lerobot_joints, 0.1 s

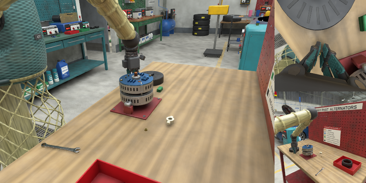R joints 110 21 49 107 -79 -53 47, 680 -12 32, 0 0 -100, 48 -88 0, 9. Torso joints 701. Camera 802 -954 424, -10 90 -42, 100 9 -4
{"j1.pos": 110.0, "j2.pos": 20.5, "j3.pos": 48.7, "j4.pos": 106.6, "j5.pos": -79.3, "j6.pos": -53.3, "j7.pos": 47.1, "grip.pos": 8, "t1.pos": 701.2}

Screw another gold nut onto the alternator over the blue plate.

{"j1.pos": 112.5, "j2.pos": 23.2, "j3.pos": 51.1, "j4.pos": 108.2, "j5.pos": -77.2, "j6.pos": -56.7, "j7.pos": 36.4, "grip.pos": 6, "t1.pos": 700.7}
